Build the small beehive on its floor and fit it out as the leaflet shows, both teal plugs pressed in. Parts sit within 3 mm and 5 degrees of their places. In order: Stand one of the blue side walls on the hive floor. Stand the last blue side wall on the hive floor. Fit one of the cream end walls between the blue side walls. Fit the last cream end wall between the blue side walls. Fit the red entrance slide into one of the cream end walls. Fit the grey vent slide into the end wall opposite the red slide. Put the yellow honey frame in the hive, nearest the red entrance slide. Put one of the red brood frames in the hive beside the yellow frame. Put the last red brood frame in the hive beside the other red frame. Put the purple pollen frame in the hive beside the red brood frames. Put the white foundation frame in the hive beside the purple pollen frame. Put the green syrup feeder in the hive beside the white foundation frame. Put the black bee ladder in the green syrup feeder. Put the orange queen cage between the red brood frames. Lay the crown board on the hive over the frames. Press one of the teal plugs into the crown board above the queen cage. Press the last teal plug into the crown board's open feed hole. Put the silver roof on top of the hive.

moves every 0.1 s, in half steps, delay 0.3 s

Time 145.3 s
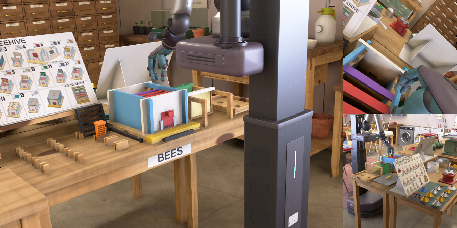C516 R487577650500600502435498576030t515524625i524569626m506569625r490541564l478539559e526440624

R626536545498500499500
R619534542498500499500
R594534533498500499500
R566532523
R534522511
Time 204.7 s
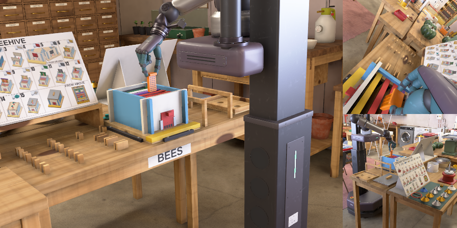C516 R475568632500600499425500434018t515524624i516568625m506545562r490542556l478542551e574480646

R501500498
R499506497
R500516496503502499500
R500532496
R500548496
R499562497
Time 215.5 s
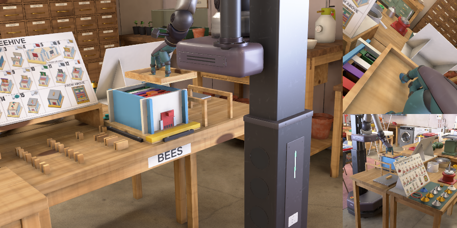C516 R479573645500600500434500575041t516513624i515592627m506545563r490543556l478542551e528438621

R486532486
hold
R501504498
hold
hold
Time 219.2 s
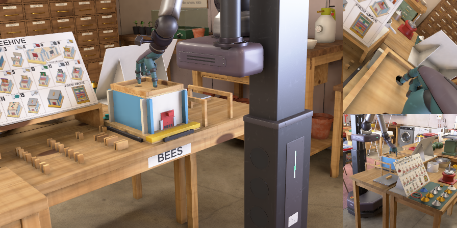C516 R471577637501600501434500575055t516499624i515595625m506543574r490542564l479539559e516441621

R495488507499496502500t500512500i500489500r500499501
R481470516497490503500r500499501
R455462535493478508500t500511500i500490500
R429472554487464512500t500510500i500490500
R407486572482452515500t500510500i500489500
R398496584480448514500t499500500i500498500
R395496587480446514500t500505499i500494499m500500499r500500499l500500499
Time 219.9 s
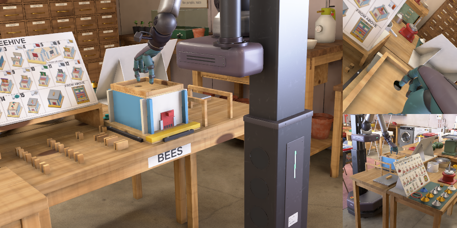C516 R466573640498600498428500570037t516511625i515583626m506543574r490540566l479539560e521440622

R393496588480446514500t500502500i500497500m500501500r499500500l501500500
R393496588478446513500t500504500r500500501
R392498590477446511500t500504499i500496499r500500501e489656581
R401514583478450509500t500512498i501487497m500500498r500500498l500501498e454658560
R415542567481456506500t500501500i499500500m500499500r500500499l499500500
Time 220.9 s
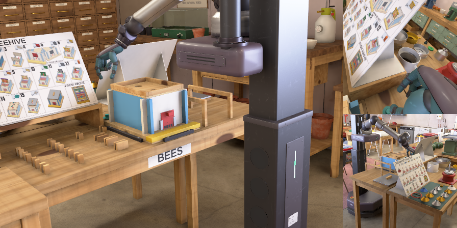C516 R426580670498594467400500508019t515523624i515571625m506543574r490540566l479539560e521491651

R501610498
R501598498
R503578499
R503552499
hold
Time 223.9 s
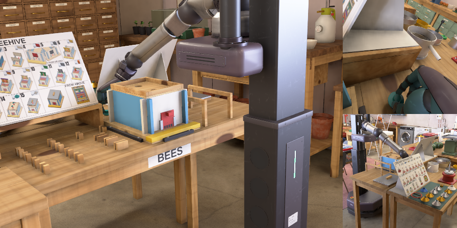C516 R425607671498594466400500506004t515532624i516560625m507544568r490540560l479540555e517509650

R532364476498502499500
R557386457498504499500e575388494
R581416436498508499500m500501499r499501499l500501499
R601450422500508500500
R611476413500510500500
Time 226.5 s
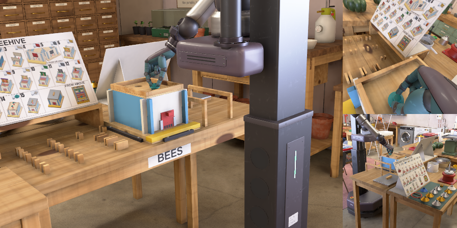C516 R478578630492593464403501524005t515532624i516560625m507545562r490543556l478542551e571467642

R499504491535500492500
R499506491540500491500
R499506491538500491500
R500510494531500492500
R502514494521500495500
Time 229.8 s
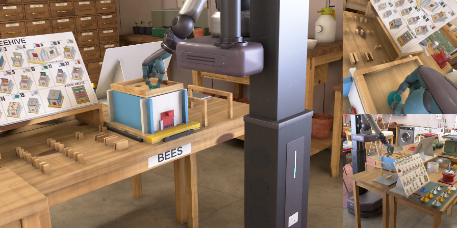C516 R478579629500600496403501524007t515531624i516560625m507545562r490543556l478542551e551452637

R503494499t500492500m500497504r500496504l501497503
R501470503m499499506r500499505l501498505
R498444512502502501500m499500506r500499503
R489428541504508500500m500500506r500501504l500500502
R480432571505516498500m500500505r500501503l500501503
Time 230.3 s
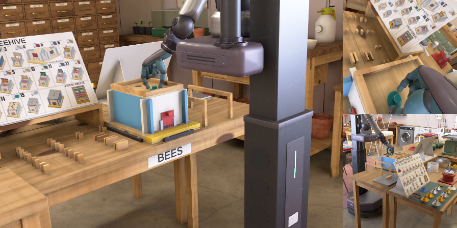C516 R478578629500600496403501524020t515522624i516571625m507543567r490541560l479539554e551451636

R471458600507522498500m500500502r500500503
R465486617507526498500m500500502l500500502
R464506625510526497500
R463516627510526497500r500499501l501500501
R463518629510526495500l501500501
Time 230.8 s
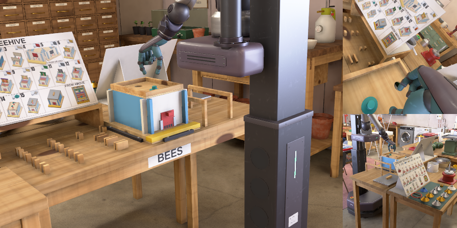C516 R473567644501600499406501534022t515521624i516572625m506544573r490541564l478540558e548442628

R463520629510528495500r500499501
R463520629510528495500r500500501
R461520627510528495500
R462524625510526495500
R462528625510526495500
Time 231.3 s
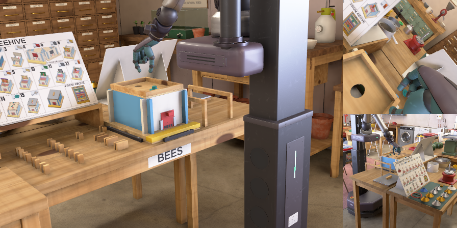C516 R466571671504600505414501552021t515521624i516572625m506543574r490540566l479539559e531446631

R464538619508526495500
R467550612508524495500
R472568598508520495500
R476582587508518496500
R481596570506514496500
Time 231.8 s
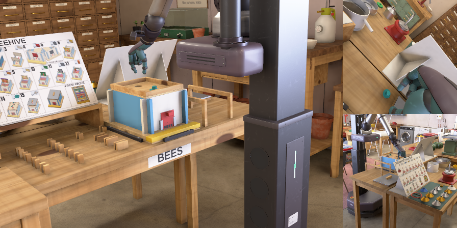C516 R458578697509599509426501567021t515521624i516572625m506543574r490540566l479539560e511458633

R485604552505512498500
R492610533
R496608522503506499500
R500592511
R500570504
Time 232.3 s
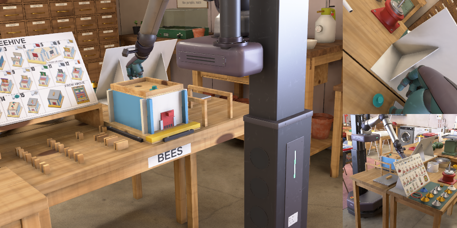C516 R453597712513599511433500574021t515521624i516572625m506543574r490540566l479539560e497479637

R502542501
hold
hold
hold
hold
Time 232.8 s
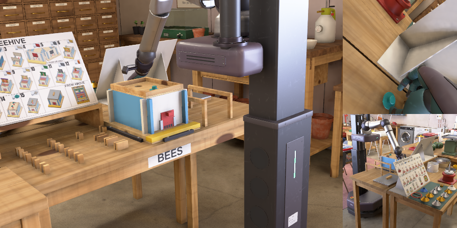C516 R453611713513598511434500575021t515521624i516572625m506543574r490540566l479539560e495492638

R505508498t500505500i499496500
R505518498
R505524498i500496500
R503522499t500504500i500495500
R503514499i500495500
Rt500504500i500495500
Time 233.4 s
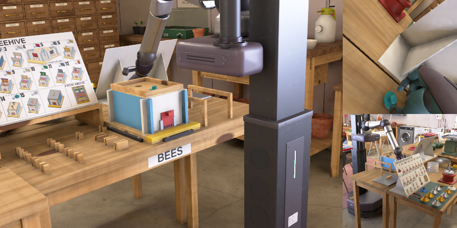C516 R454613713513598511434500575016t515525624i515569625m506543574r490540566l479539560e495494639

Rt500504500i501495500
R503498499502500501500t500504500i501495500
Rt500504500i501495500
Rt500502499i500497499
Rt501507498i501492497m500500498r500500498l500500498
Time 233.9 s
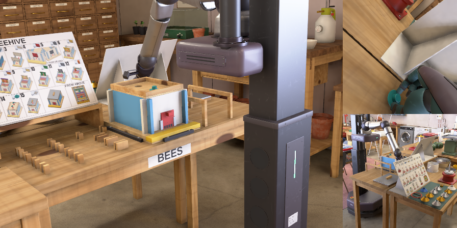C516 R454616713513598511434500575007t515530624i516562626m506543574r490540566l479539560e495496639

Rt501513496i502488495m500500497r500500497
Rt501514496i502488496m500500497r500500497l501500497
Rt501515496i502488496m500500497r500500497
R501482498t501514496m500500497r500500497l501501498
R501452498m500500497r500500497l500500498
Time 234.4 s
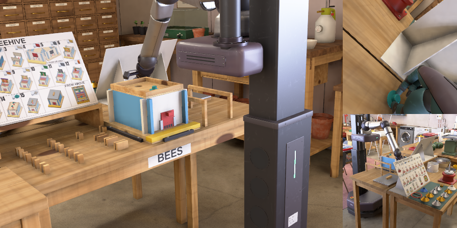C516 R454616713513598512434500575005t515531624i516559625m506544572r490540564l479539558e495496639

R501416492m500500497r500500497l500500498
R503390480
R506378460m500500497r500501497l500501498
R511380436
R513392413m500500497l500501498
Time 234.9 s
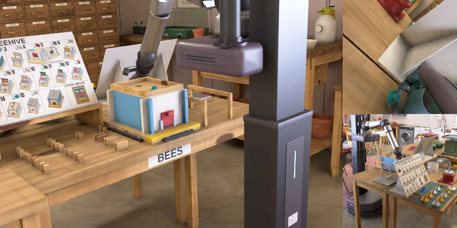C516 R454607713513598512434499575005t515532624i516560625m507544567r490540559l479540554e495486638

R515406397
R515416386m500501498r499501499l500501499
R517422380
R517424378
R518426377r500502499e508410409
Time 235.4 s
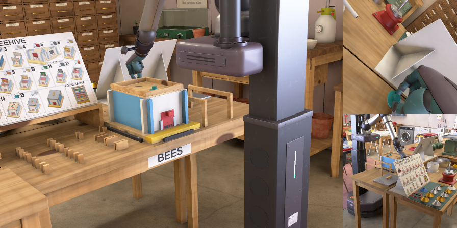C516 R456585698513598513434499575005t515532624i516560625m507544563r490541557l478541552e496460626

R518426377
R518428377
R518438377
R519454375
R516492389
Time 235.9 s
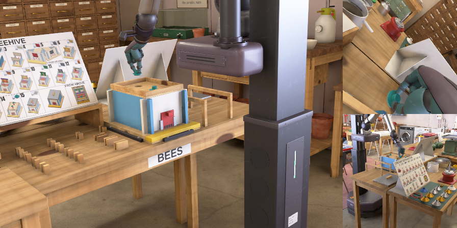C516 R459569673513598513434499575005t515532624i516560625m507545563r490543556l478542551e498441606

R513538413
R510568444
R507572470
R505554487
R504530495
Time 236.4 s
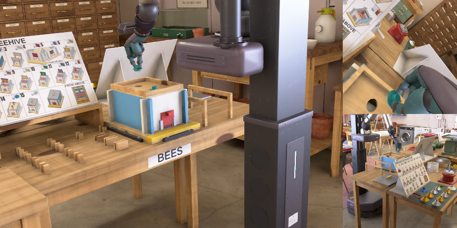C516 R461566650513598512434499575005t515532624i516560625m507545563r490543556l478542551e497436595

hold
R503502499
hold
Rt502513496
hold
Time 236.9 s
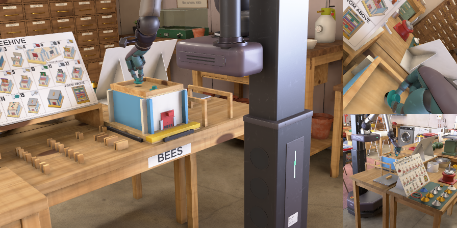C516 R462575648513598512434500575005t515532624i516560625m507545563r490543556l478542551e493441599

hold
hold
R504500501
hold
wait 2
R500506500
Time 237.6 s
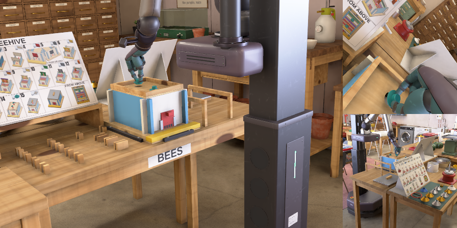C516 R462575648513598512434500575005t516532624i516560625m507545563r490543556l478542551e493441599

R499514502501502498500
R497520501
R500522500497500501500
R504518501492500510500
R507512503485500518500
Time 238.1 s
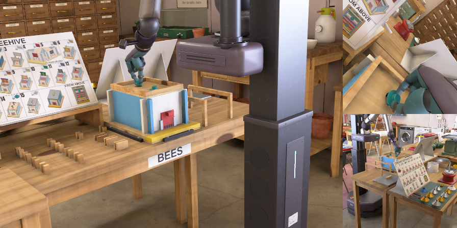C516 R461577648514598512434500575005t516532624i516560625m507545563r490543556l478542551e492442599

R509510503482500521500
R507516503482500519500
R506522502489500513500
R504530500
R503532499
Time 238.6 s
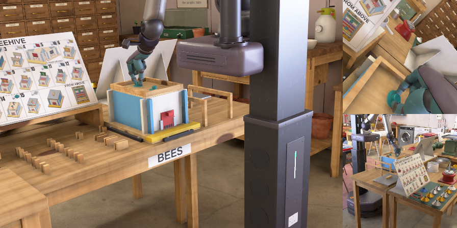C516 R461579648504600504434500575005t516532624i516559625m507545563r490543556l478542551e501443612

R503530497
R503518497
R503508497498500499500
R503500497
R503494497
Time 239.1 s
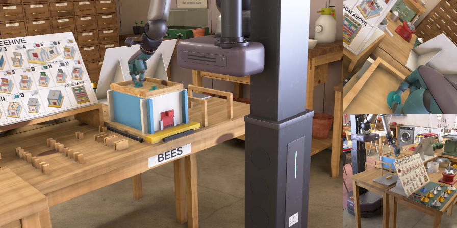C516 R461579648500600502434499575005t515531624i516558625m507545563r490543556l478542551e503444616

R505492498
Rt500513496i501487495
hold
R503496499
hold
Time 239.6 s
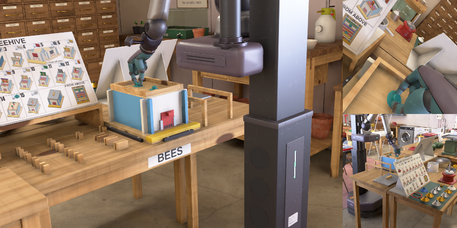C516 R462579648501600501434500575005t516532624i516559625m507545563r490543556l478542551e504443615

hold
R503500499t500507498i501493498
R503502499t501500500i500500501
Rt500498500i500502500
Rt500496500i500504499
Rt500490500i500511499m500500502r500499502l500499501
R503496499t500490500i499513500m500497504r500496503l500500503
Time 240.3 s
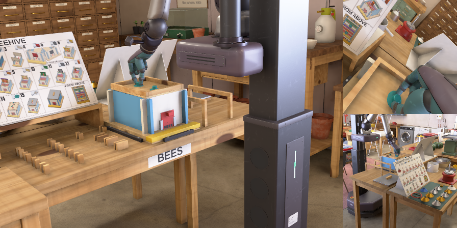C516 R462579648501600501434500575007t515530624i516561626m507545563r490543556l478542551e504443615

R503480499m500499508r500499505l500499504
R503462499m500499507r500499503
R503454499m500501506r500501505l501498504
R503458499m500501504
R502472501r500501503l501499503
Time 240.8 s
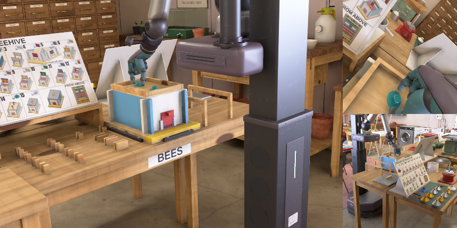C516 R462577648501600501434500575024t515520624i515574625m507543569r490541560l478541555e505441613

R500484500r500500502
hold
Rr500499501l500500501
Rr500499501
hold
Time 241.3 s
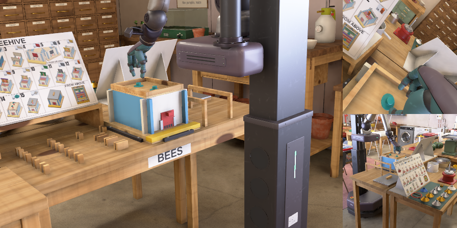C516 R462571648501600501434500575025t515519624i515575625m507544574r490541565l479539559e507437609

Ri500501501m499500501
Rt500493502i502509502m499500512
Rt500482502i503516502m498513535
Rt500475500i505525499m499543547
Rt500477497i506521497m500557535
Ri506513497m502541513
Rm502524501
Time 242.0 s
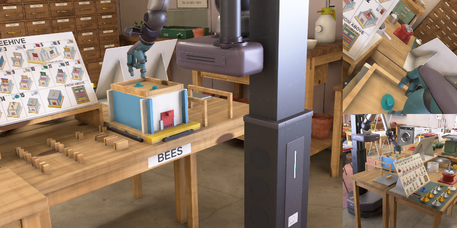C516 R461571648501600501434500575048t515506626i517588627m505549601r490540566l479539560e507437609

hold
hold
R514492525t500511501i500488501m500489500
R525488552
R543496586t500514501i500488500m500489500
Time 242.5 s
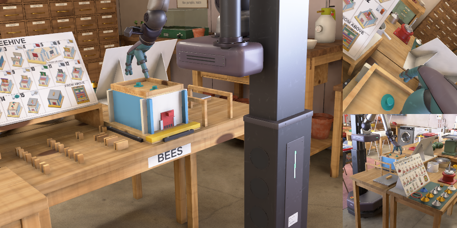C516 R462571648501600501434500575096t515488623i524606624m506606626r490540566l479539560e507437609

R553508609t500512500i500490500m500489500
R558520624t500513500i500489500m500488500
R563524630t500512500i500489500m500488500
R563524630499500502500t500501500i500498500m500496500
R563524630t500505500i500499500m500498500r500500499l500500499
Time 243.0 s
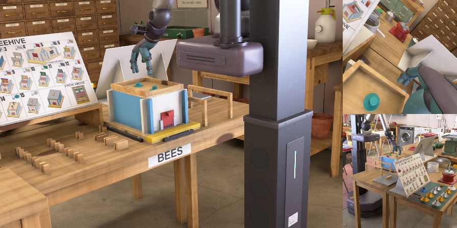C516 R468571662501600501434500575067t515506624i524587626m506588626r490540566l479539560e517440620

R563524630t500503500i500495500m500495500r499500500l501500500
R563524630i500495500r500500501
R563524630t500499500i500499500m500499500r500500501
R561526629t500506499i500498499m500497499r500500499l500500499
R559530629t500503500i500498500m500499500r500500499l499500500
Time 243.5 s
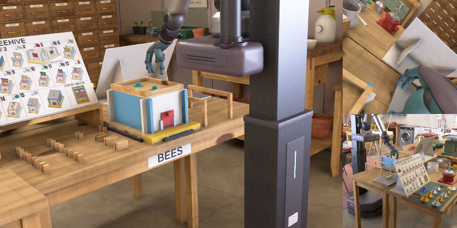C516 R480576689500600500434500575048t515515625i524578626m506578626r490540566l479539559e536452637

R558536624t500504500i500496500m500496500l500500499
R554552612t500499500i500499500m500500501r500500501l500500501
R547572597t500499500m500501500
R535592573t500499500i500501500
R524600550
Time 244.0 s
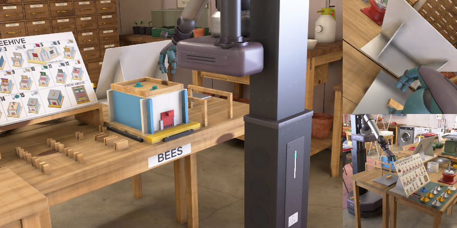C516 R492583716500600500434500575040t515519624i524574625m506574625r490540565l478539559e551471648

R514592526
R507572511
R502544501
hold
hold
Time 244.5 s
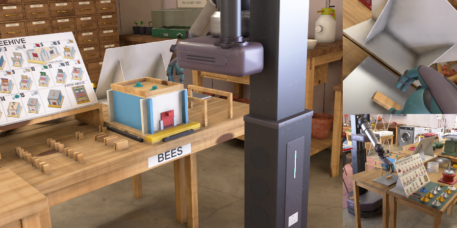C516 R498601729500600500434500575042t515518624i524575625m506576625r490540566l478539560e554493654

R501500498500500500500
hold
hold
hold
hold
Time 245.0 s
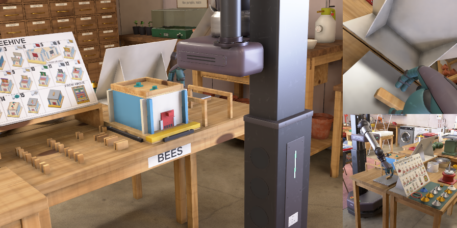C516 R498605729500600500434500575042t515518624i524575625m506576625r490540566l478539560e554495654

hold
R497496497
hold
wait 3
R500510496t500505500i500495500m500495500
R501522496
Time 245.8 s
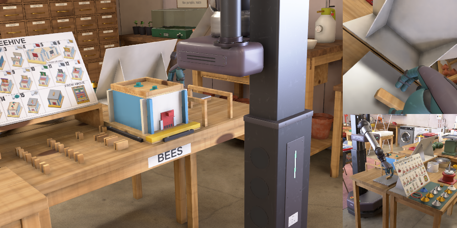C516 R498605729500600500434500575042t515518624i524575625m506576625r490540566l478539560e553495654

R501530496501498503500t500505500i500495500m500495500
R501528496t500504500i500495500m500495500
R501520496t500504500i500495500m500495500
R501508498500500500500t500504500i500495500m500494500
Rt500504500i500495500m500494500
Rt500504500i500495500m500494500
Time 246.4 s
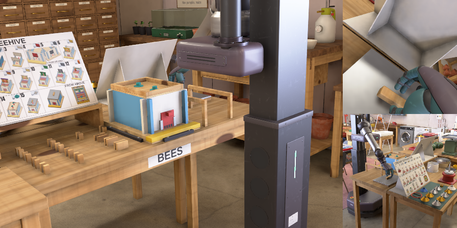C516 R498610729499600500434499575028t515524624i524568625m506568626r490540566l478539560e555500654

Rt500504500i500495500m500494500
Rt500504500i500499500m500499500
Rt500505499i499497499m500497498r500500499l501500499
Rt501515495i499492497m499492496r500500497l501500497
Rt502523491i498487495m499487494
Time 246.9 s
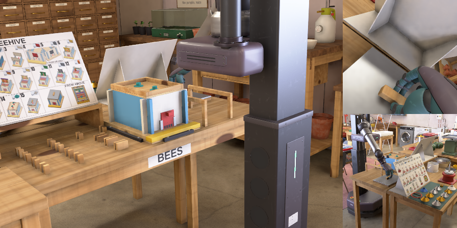C516 R498611729499600500434499575017t515529625i524562626m506561626r490540566l478539560e554501654

Rt502524491i498487495m499487494r500500497l501500497
Rt502524491i498487495m499486494r500500497l501500497
Rr500500497
R501480498r500500497l500500498
R501450498m500487494r500500497l500500498
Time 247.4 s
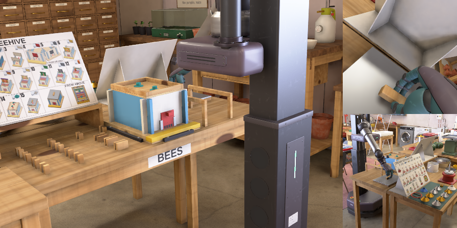C516 R498611729499600500434500575014t515531624i524560625m506560625r490540562l479539556e554501654

R500412496
R497380490502496501500r500501498l500501498
R492362476500490500500
R487358461500482500500
R481366442500472500500r499501499l500501499
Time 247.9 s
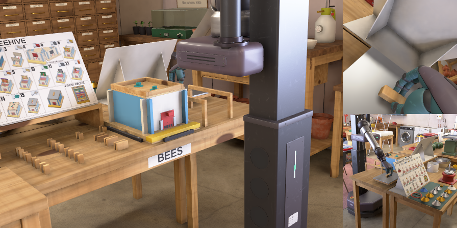C516 R498600728499600500433499574014t515531624i524560625m506560625r490540558l479539553e555491653

R477378423500462500500
R472396404500454500500
R468412392498448499500r500501499l500501499
R467432383498444499500
R464448380498440499500
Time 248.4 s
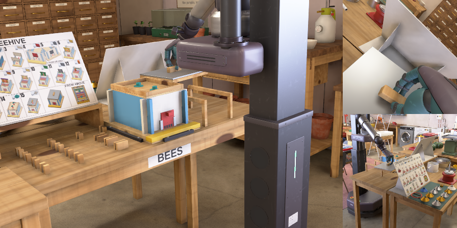C516 R494574717499600501420499560014t515531624i524560625m506560625r490541557l478541551e563471646

R464460378500440500500
R462468377500440500500
R462474377499440502500
R462476377497440501500
R464476378497440501500
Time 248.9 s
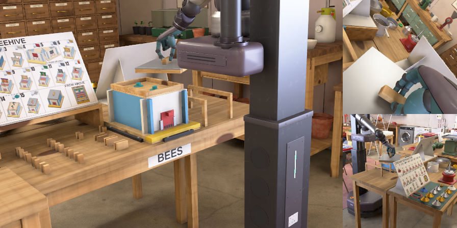C516 R487564693500600500403500523014t515531624i524560625m506560625r490542556l478542551e572465641

R464476378498440499500
R464476378500440500500
R464476380500440500500
R464476380500440500500
R464478380498440499500
